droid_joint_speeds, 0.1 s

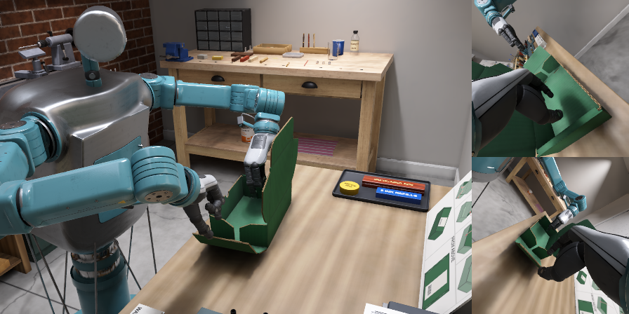R joints 105 56 -82 88 132 -69 -72, 550 -213 129, 18 23 -96, -10 97 21, 20, tips 15 22 124, 15 71 125, 6 44 74. L joints 92 34 -71 95 96 -68 -30, 536 60 64, 9 -1 -100, -6 100 -2, 21, tips 15 -22 124, 16 -72 125, 6 -44 74. Torso joints 201. Base. Camera 884 -814 563, -39 83 -40, 91 41 -4

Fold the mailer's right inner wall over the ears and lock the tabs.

[-0.18, 0.13, 0.11, -0.08, 0.16, -0.03, -0.33, 0.78, 0.000, 0.000, 0.000, 0.000, 0.000, 0.000, 0.000, 0.000, 0.000, -0.21, 0.05, -0.05, 0.04, -0.13, 0.15, -0.08, 0.79, 0.000, 0.000, 0.000, 0.000, 0.000, 0.000, 0.000, 0.000, 0.000, 0.000, 0.000, 0.000, 0.00]
